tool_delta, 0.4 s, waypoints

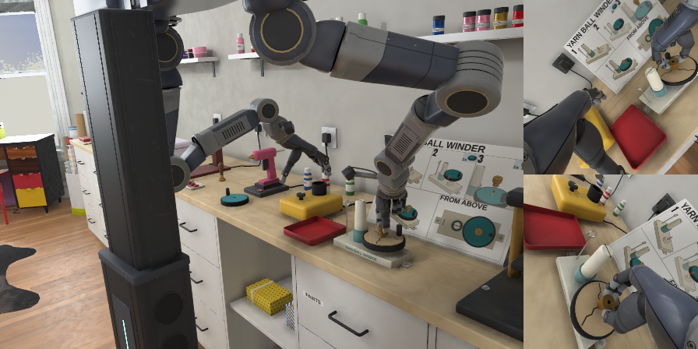R 293 437 1018, 0 100 -1, 23 0 97, 17, tips 12 30 123, 25 62 125, 6 61 124, -10 43 56, -22 42 51. L 107 336 1166, 0 100 0, -93 0 -37, 96, tips 15 26 115, 21 -120 115, 4 -121 116, -13 -121 113, -28 -116 93. Base. Camera 522, -2 26 97, 100 6 0

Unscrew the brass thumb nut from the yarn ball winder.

R502502498499500460485t507524492i497486495m499490496r500500500l501500500 L498501500500500500500t500500500i500500500m500500500r500500500l500499499 B500500500
